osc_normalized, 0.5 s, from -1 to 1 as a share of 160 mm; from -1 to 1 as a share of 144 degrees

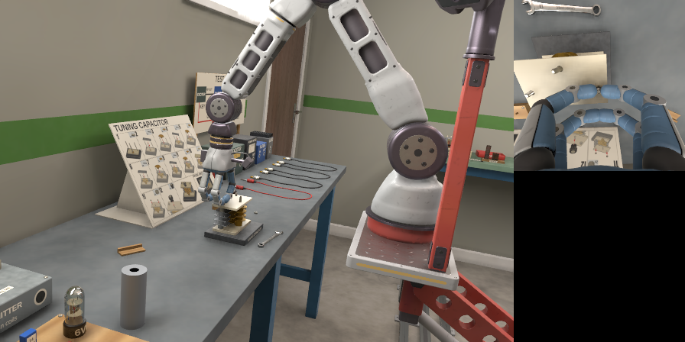R 710 35 92, 0 0 -100, 5 100 0, 4, tips 20 -10 131, 18 10 131, -18 5 129, -18 -5 129. Base. Camera 282 1070 442, 29 -93 -22, -94 -32 9

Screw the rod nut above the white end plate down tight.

[-0.009, -0.032, 0.001, 0.000, 0.001, -0.126, 1.00, 0.000, 0.000, 0.000, 0.000, 0.000, 0.000, 0.000, 0.000, 0.000, 0.000, 0.000, 0.000, 0.000, 0.000, 0.000]
